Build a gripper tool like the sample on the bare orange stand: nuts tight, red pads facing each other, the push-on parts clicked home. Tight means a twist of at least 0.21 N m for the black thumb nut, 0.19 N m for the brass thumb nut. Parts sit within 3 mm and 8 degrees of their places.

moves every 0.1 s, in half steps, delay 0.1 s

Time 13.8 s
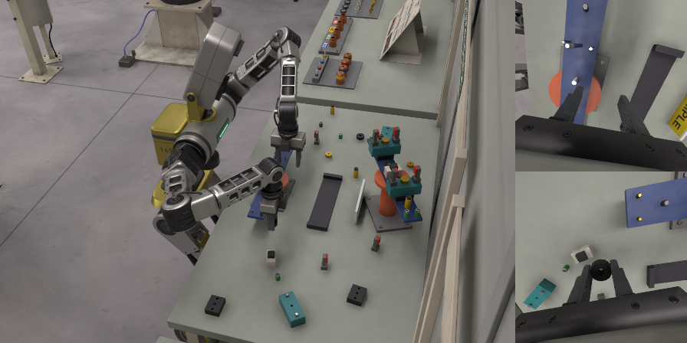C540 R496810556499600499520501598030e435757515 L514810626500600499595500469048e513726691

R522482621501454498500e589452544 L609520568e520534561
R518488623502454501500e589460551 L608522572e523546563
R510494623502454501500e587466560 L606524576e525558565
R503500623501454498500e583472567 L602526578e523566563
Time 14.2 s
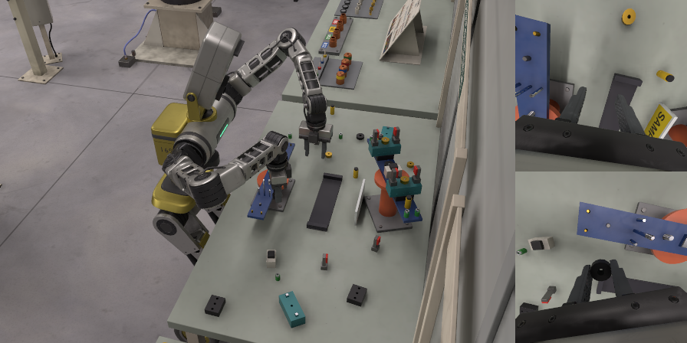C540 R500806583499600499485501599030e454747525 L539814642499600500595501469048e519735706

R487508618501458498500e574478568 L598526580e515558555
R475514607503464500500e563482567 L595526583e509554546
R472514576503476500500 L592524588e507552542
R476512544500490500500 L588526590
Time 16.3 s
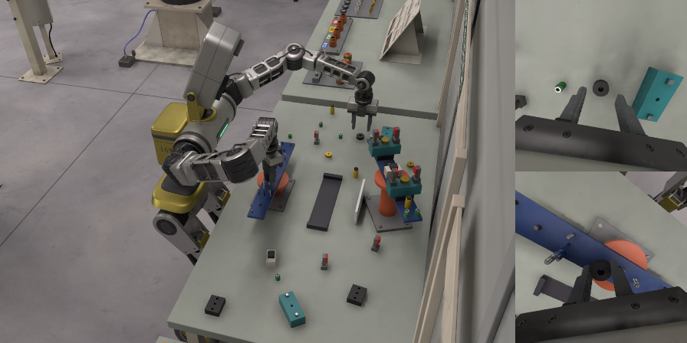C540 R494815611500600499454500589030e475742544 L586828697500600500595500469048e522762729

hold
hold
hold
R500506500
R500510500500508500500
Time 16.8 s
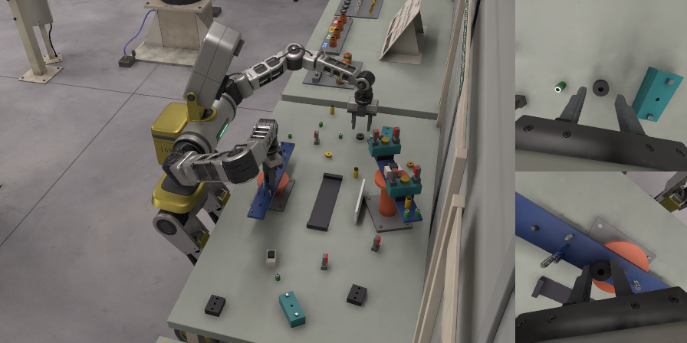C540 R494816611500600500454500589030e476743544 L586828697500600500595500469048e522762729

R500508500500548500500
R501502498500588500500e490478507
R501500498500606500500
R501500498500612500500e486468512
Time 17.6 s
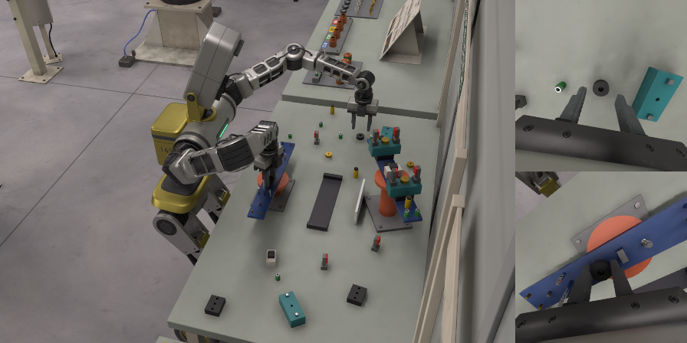C540 R494817611499600500566501575030e473734548 L586828697500600500595500469048e522762729

R501500498500610500500
R500500500498610499500
R500500500498612499500e478462534
R500500500500612500500
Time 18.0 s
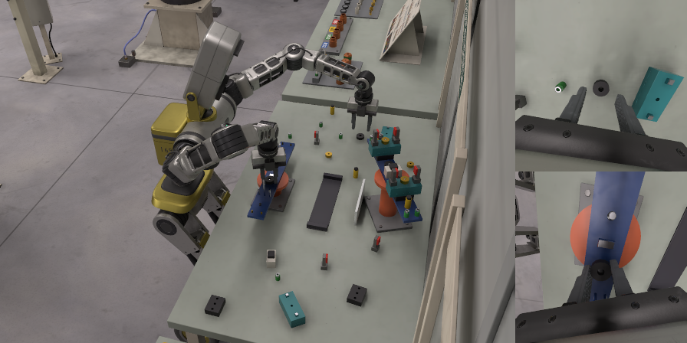C540 R494817611500600500600500499030e469727553 L586828697500600500595500469048e522762729

R500500500500612497500e476460540
R501500498498612499500
R501500498500610500500e475464549
R503500500500610500500e480474538
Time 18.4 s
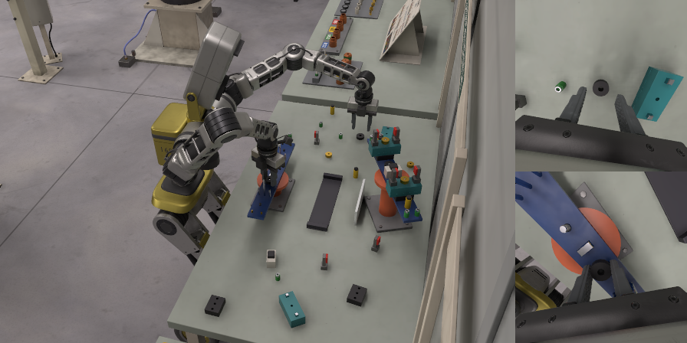C540 R494818611500600500565501424030e464719561 L586828697500600500595500469048e522762729

R503500500498612499500e492490514
R503500500498612499500e498498503
R503500500500610500500e498498503
R503500500500610500500e499496504
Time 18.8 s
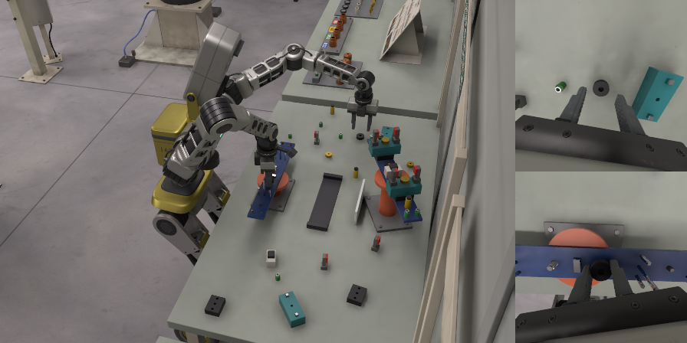C540 R493818611500600500485500401030e462716566 L586828697500600500595500469048e522762729

R503500500498612499500e500498503
R503500500498612499500e499498502
R503500500500610500500e499498502
R503500500500596500511
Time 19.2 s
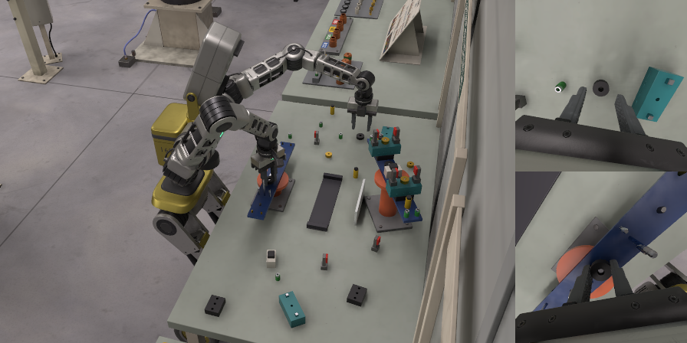C540 R494818611500600500416500446030e462715567 L586828697500600500595500469048e522762729

R501500498500516500500
R500500500500428500500
R498500499500388500500
R500500500500382500500
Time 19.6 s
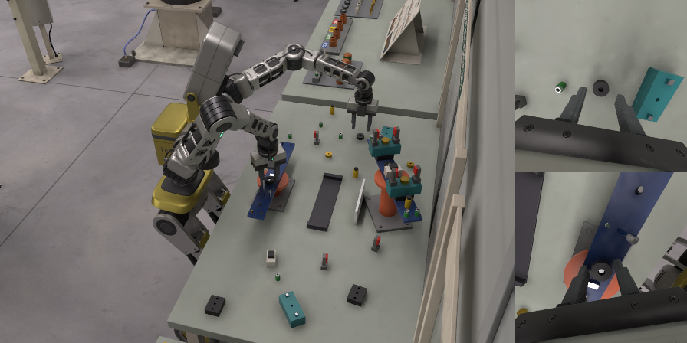C540 R494818611500600500410500457041e463716566 L586828697500600500595500469048e522762729

R500500500500384500500
R500500500500384500500
R500500500498384499500
R500500500498384499500
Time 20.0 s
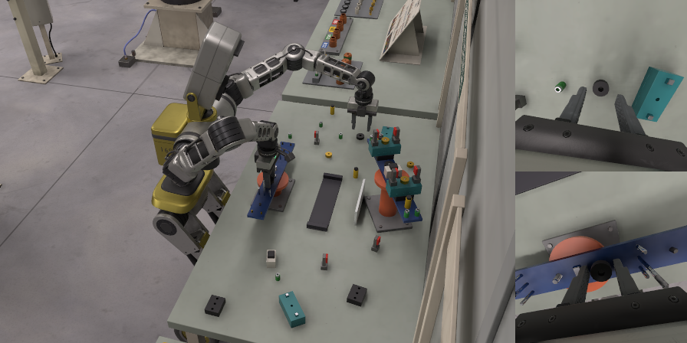C540 R494818611500600501477501403041e468725555 L586828697500600500595500469048e522762729

R500500500500384500500
R500500500499382502500e517536476
R500500500499382502500
R500500500500384500500e513532482
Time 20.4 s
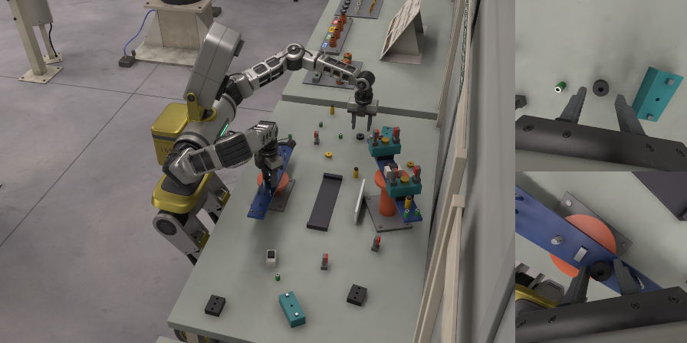C540 R494817611500600500562500421041e472734549 L586828697500600500595500469048e522762729

R500500500500384500500
R498500499500384500500
R500500500500384500500e509528487
R500502500500384500500
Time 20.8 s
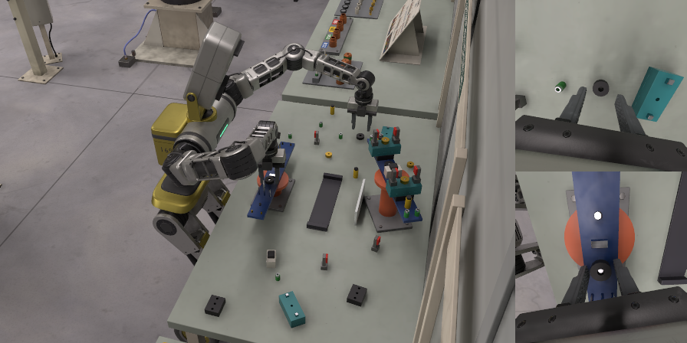C540 R494817611500600500600500498041e475741545 L586828697500600500595500469048e522762729

R500500500499384502500
R500500500499382502500e510524493
R500500500500382500500
R500500500500384500500
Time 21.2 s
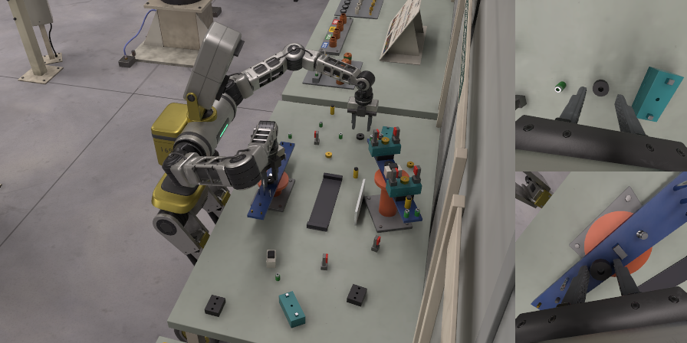C540 R494817611500600500564500577041e477747543 L586828697500600500595500469048e522762729

R500500500500384500500e506524495
R500500500500384500500
R500500500500384500500
R500500500500390500500e505518496
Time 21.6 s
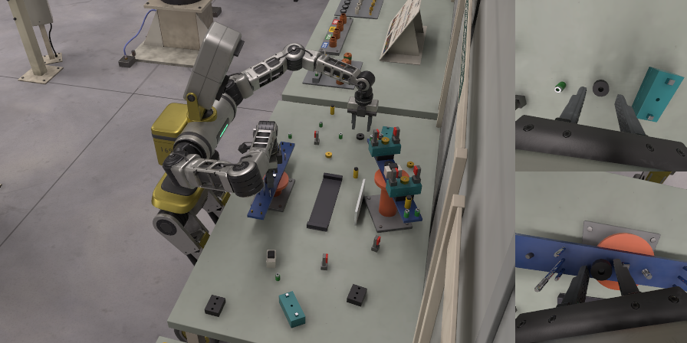C540 R494817611500600500480500598041e479753541 L586828697500600500595500469048e522762729

R500500500500432500500
hold
R500500500500496500500
hold
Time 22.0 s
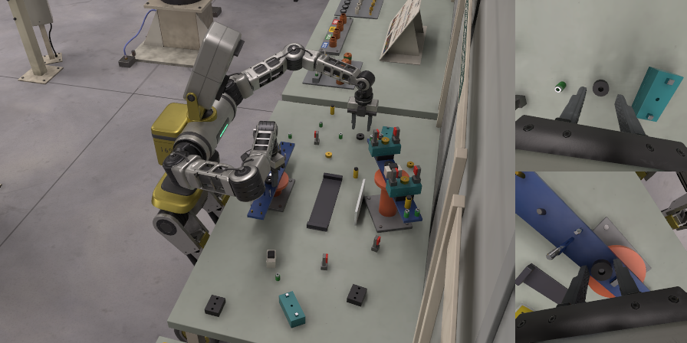C540 R494817611500600501434500575041e480756540 L586828697500600500595500469048e522762729

hold
R499500502500550500460
R500502500500600500500
R500502500500614500500e494474505
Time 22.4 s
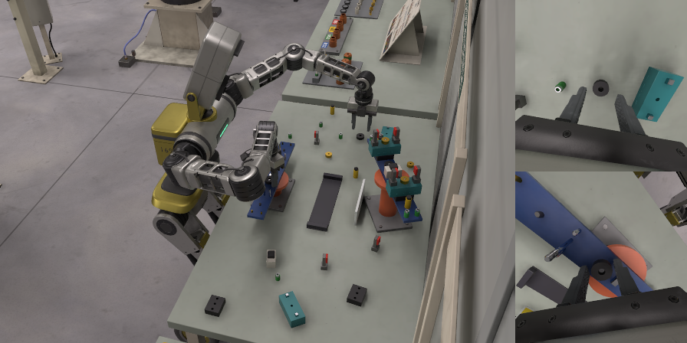C540 R494817611500600501445500584041e479755540 L586828697500600500595500469048e522762729

R501500498500616500500
R500500500500616500500
R500500500500616500500e493474507
R500500500500616500500
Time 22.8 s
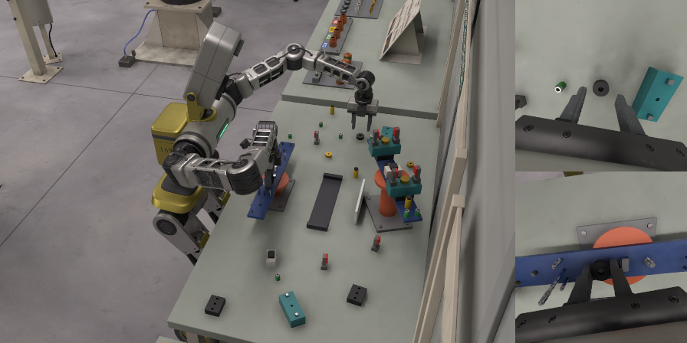C540 R494817611500600500530500595029e478750542 L586828697500600500595500469048e522762729

R500500500500616500500e490472507
R500500500500616500500
R500500500500616500500e490470510
R500500500500616500500
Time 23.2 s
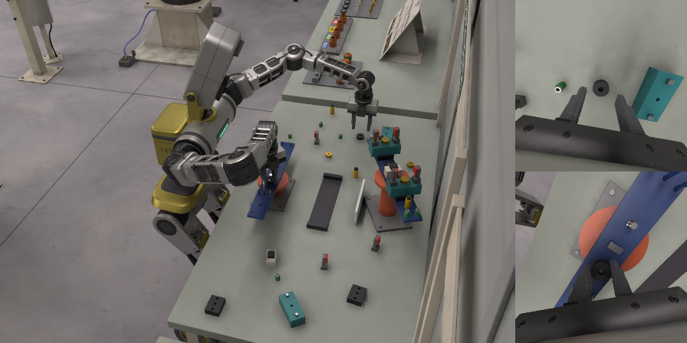C540 R494817611500600500593500537029e476744544 L586828697500600500595500469048e522762729

R500500500500614500500e488468513
R500500500501614498500
R500500500501616498500
R501500498501616498500e484466518
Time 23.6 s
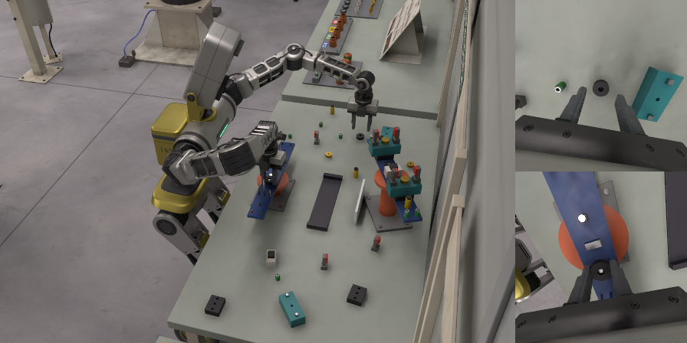C540 R494817611500600500588500452029e474737547 L586828697500600500595500469048e522762729

R501500498501616498500
R503500500500616500500
R503500500500616500500e481462530
R501500498500616497500
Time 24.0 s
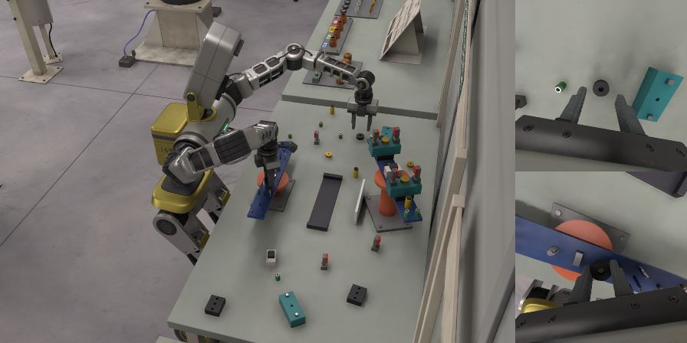C540 R494817611499600500518500402029e471730551 L586828697500600500595500469048e522762729

R501500498500616500500
R501500498500614500500
R501500498498614499500
R501500498498616499500
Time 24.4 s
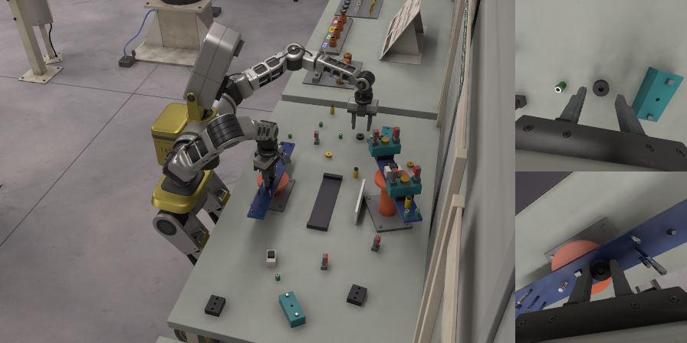C540 R494818611500600500436500423029e466722558 L586828697500600500595500469048e522762729

R501500498500600500512
R501500498500518500500
R501500498498430499500
R500500500498390499500
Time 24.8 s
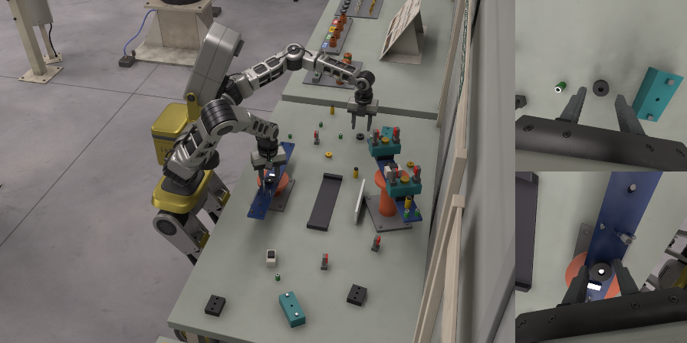C540 R494818611500600500405500470041e463717564 L586828697500600500595500469048e522762729

R500500500500384500500e522532462
R500500500500386500500
R500500500500386500500
R500500500500384500500
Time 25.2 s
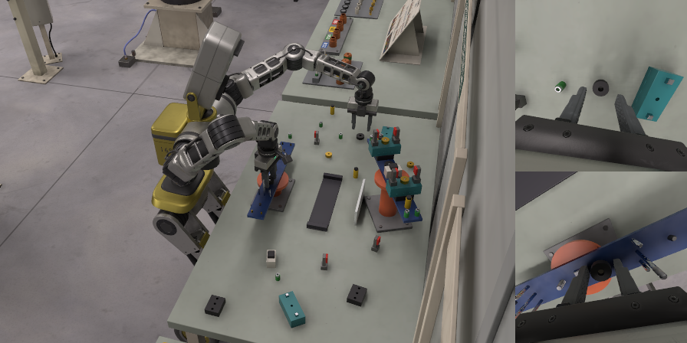C540 R494817611500600500460500408041e468724556 L586828697500600500595500469048e522762729

R500500500500384500500
R500500500500386500500e515532479
R500500500500386500500
R500500500500386500500
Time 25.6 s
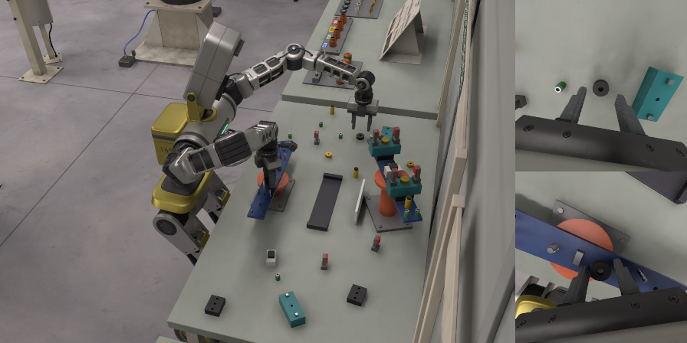C540 R494817611500600500545500411041e472732549 L586828697500600500595500469048e522762729

R500500500500386500500
R500500500500384500500e511528488
R500500500500384500500
R500500500500386500500
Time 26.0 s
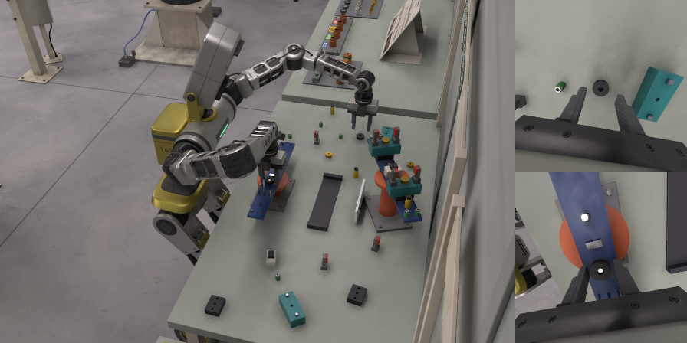C540 R494817611500600500598500478041e475740545 L586828697500600500595500469048e522762729

R500502500500386500500e510528490
R499500502500384500500
R499500502500384500500
R500500500500386500500e507524493
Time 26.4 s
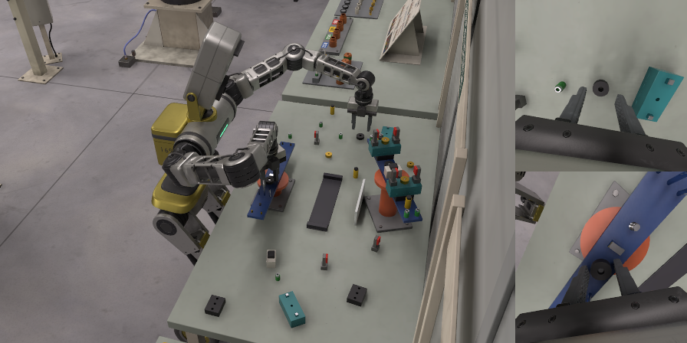C540 R494817611500600500579500561041e477746543 L586828697500600500595500469048e522762729

R501500498500386500500
R500500500498386499500
R500500500498386499500e508522499
R500500500499384502500
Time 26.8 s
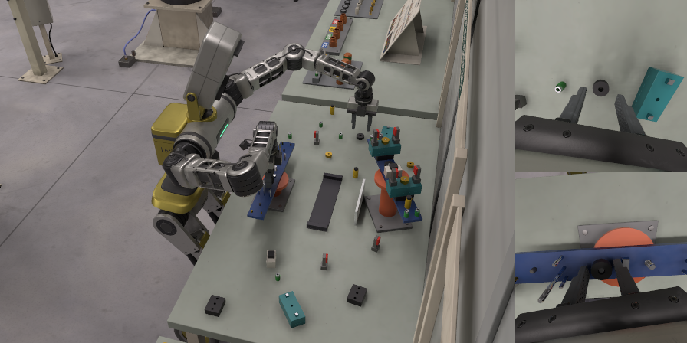C540 R494817611500600500503500600041e479752541 L586828697500600500595500469048e522762729

R500500500499384502500e507520497
R500500500500384500500
R499500502500394500500
R500500500500434500500
